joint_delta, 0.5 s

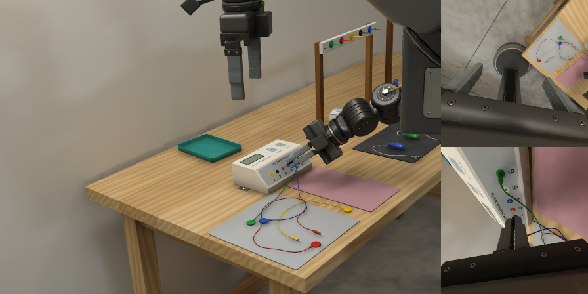R joints -29 32 10 105 -21 -14 145, 405 -429 60, 81 15 -56, -58 29 -76, 4. L joints 135 7 -115 125 -50 27 -152, 382 62 427, 0 0 -100, 0 -100 0, 110. Torso joints 884. Camera 127 1011 713, 29 -88 -38, -96 -28 -8

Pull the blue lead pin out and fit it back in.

R491513515480493530506496
